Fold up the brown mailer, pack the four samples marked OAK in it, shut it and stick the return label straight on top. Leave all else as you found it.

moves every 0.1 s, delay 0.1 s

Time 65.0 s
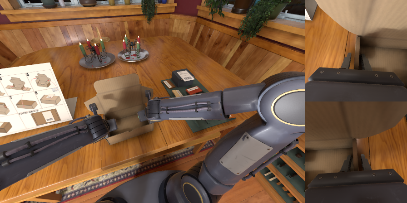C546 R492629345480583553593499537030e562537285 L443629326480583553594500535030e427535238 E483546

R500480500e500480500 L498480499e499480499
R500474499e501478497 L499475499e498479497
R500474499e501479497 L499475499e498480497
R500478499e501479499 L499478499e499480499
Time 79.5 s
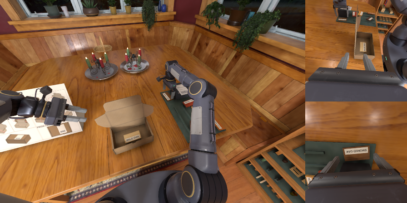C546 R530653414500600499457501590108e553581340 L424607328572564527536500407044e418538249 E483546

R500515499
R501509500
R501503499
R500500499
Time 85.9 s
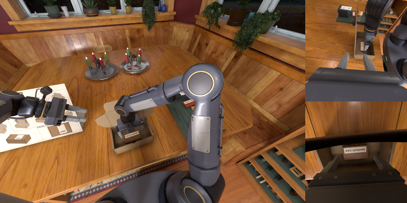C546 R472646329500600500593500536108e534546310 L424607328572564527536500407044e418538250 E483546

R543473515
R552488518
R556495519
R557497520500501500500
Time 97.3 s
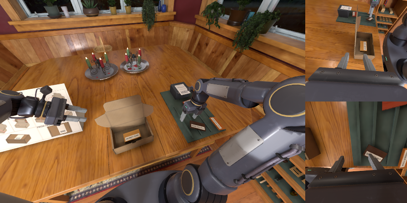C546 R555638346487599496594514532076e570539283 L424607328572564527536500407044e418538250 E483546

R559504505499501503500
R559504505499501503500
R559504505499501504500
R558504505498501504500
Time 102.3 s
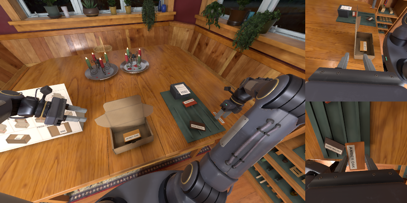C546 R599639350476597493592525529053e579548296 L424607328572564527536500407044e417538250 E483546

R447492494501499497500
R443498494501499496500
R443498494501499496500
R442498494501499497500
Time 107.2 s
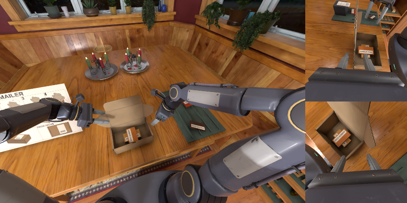C546 R504628339455589510529504596066e570538277 L444624336572564526535499406044e421540260 E483546

R519490520502474516500 L502501499500500500460
R519490524501472518500 L500499499500500500460
R517489529501471519500e516524553 L499499499500500500473
R508490537501475516500
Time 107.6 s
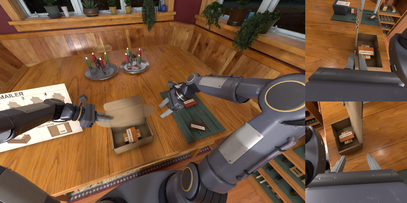C546 R513623350434574489488504599066e572541288 L445625337572564526535499406006e421540261 E483546

R497492545500481512500
R480497546500489506500
R468504539
R459515518
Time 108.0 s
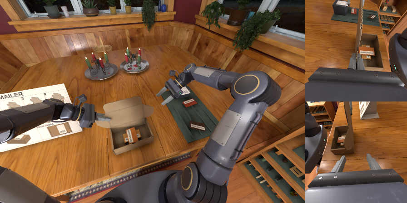C546 R511621367428564473465501594066e575555312 L444625336572564526535499406002e421540260 E483546

R459524496
R477517476
R496505464
R499499464
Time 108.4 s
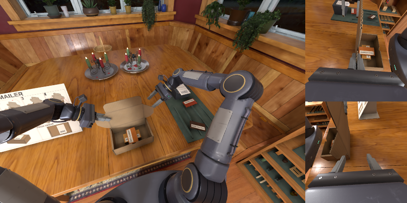C546 R497628365428564472464501593066e571559319 L445625336572564526535499406002e421540260 E483546

R493499471
R484500477
R479499480
R476499484500500500497
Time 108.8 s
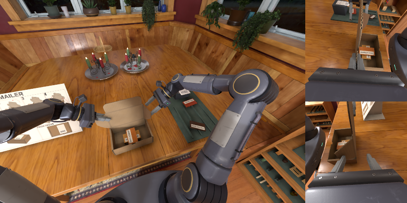C546 R492628354429564473465500594066e572553312 L444625336572564526535499406002e421540261 E483546

R477499487
R481499493
R486499498500500501460
R492500500500500501460
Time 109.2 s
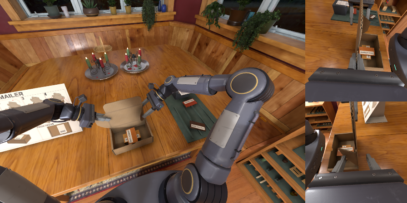C546 R483628350429564472464500593056e569553312 L444625336572564526535499406002e421540261 E483546

R497500500500501500460
R500499500500501500465
hold
hold
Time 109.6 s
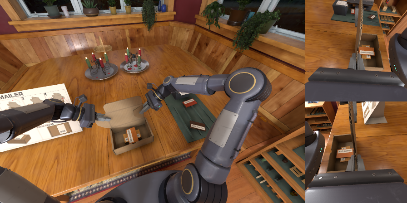C546 R482628350428564472465501594006e569553313 L445624336572564526535499406002e421540260 E483546

hold
R500499501501501500500
hold
hold
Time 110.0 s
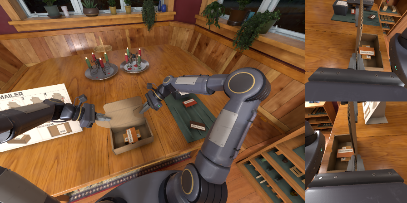C546 R482628350429564471464501593005e569553314 L444625336572564527535500406002e421540260 E483546

L501499499500500500500
hold
hold
L500500498500500500534
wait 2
L500499499
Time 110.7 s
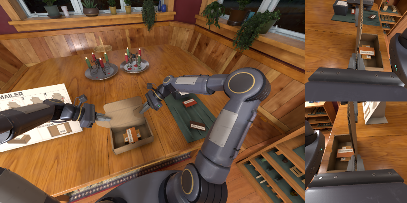C546 R482628350428564472464500593005e569553314 L445625336572564527535500406011e421540260 E483546

hold
hold
L497497498
L482484493
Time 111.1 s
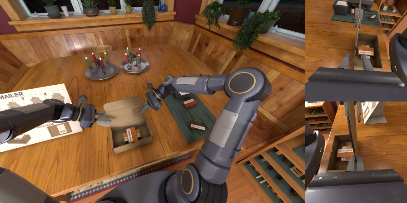C546 R482628350428564473465500594005e569553313 L445625336572564527535500406036e421540260 E483546

L466471489499500502522
L456470492497500508500
L455477502495500512524
L466496519496500509500
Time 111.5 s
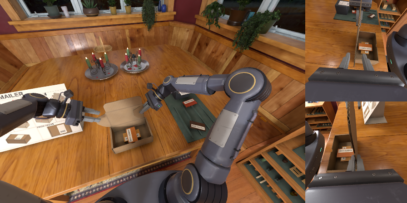C546 R482628350428564473465500594005e569553314 L432615333568568526535500406045e420539254 E483546

L482518530499500502500
L499537523503500493500e493518540
L511544507505500487504e489517529
L517529486504499491500e493505505
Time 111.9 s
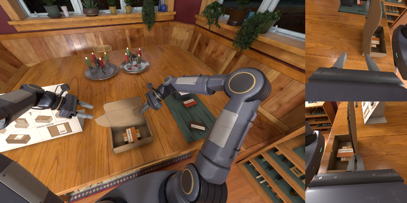C546 R482628350428564472465500593005e569553313 L423621343566571524535499406060e418544267 E483546

L518509473502499497500
L522500474
L525500483
L527500493
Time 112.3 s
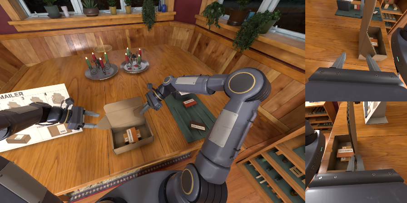C546 R482628350429564472463500593005e569553314 L431628335572564527536500407064e417543264 E483546

L528499499
L527499503
L525499505
L519499507
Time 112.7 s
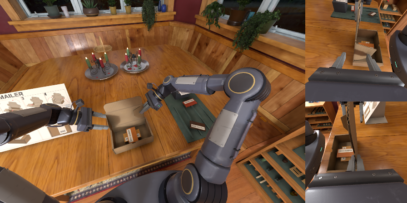C546 R482628350428564472464500593005e569553314 L442628334572564527535500406064e419541261 E483546

L512499508500500500460
L506499506500500500460
L501500502500500500460
hold
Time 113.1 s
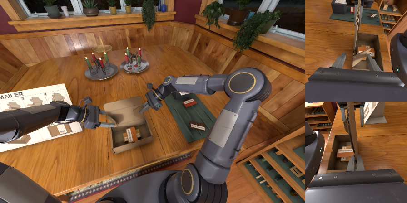C546 R482628350428564473465500594005e569553313 L448628337572564526535499406064e421541262 E483546

hold
L500499499500499500460
L500499499500499500463
hold
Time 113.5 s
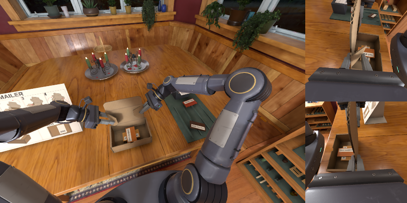C546 R482628350428564473464500593005e569553313 L448628337572564527535499406024e421541263 E483546

hold
hold
hold
hold
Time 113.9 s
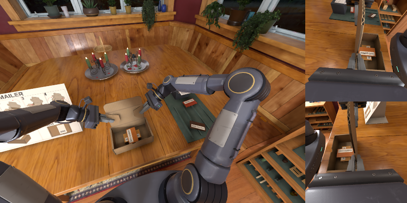C546 R482628350429564471463501593005e568553314 L448628337572564526534500406006e421541263 E483546

R499499499500502500511
hold
hold
R500500499
R502500498501501500522
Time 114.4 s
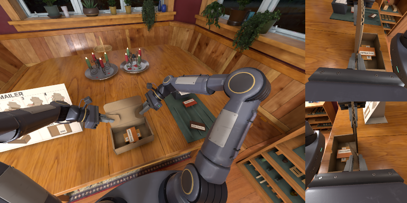C546 R482628350429564472464501593016e568553314 L448628337572564527535499406005e421541262 E483546

R504499495
R513492497500500500534
R528481505
R537473512
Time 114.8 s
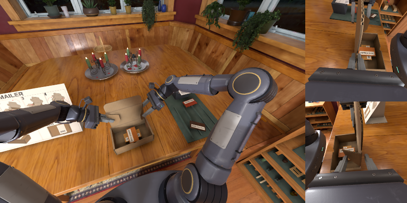C546 R487626350428564473465500593059e570552311 L448628337572564527535499406005e421541262 E483546

R538469514
R524463512501500498490
R503453507502500494500
R485447504503500491500
